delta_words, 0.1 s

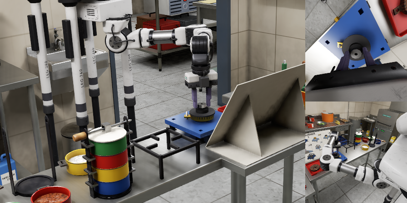R 147 653 1771, 0 100 0, 97 0 22, 40. Camera 760, -2 34 94, 100 5 0

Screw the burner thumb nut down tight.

R right 0 ccw 4
